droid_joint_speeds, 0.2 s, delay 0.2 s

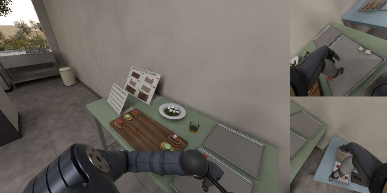R joints 100 65 -77 121 -106 86 -125, 501 -261 313, 0 0 -100, 100 0 0, 96, tips 15 -12 123, 21 106 124, 4 106 125, -13 107 122, -28 104 102. L joints 25 26 -42 130 19 -95 46, 437 71 87, -2 -11 -99, -98 19 0, 16, tips 15 -25 124, 15 -69 126, 6 -43 74, -10 -41 66, -21 -39 59. Torso joints 734. Base. Camera 107 70 620, 54 67 -51, 78 -63 0

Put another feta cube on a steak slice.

[0.00, -0.01, 0.00, 0.00, 0.00, 0.01, 0.01, 0.00, 0.000, 0.000, 0.000, 0.000, 0.000, 0.000, 0.000, 0.000, 0.000, 0.000, 0.000, 0.000, 0.000, 0.000, 0.000, 0.16, -0.47, -0.36, -0.57, -0.32, 0.06, -0.01, 0.83, 0.000, 0.000, 0.000, 0.000, 0.000, 0.000, 0.000, 0.000, 0.000, 0.000, 0.000, 0.000, 0.000, 0.000, 0.000, 0.000, 0.000, 0.000, 0.00]
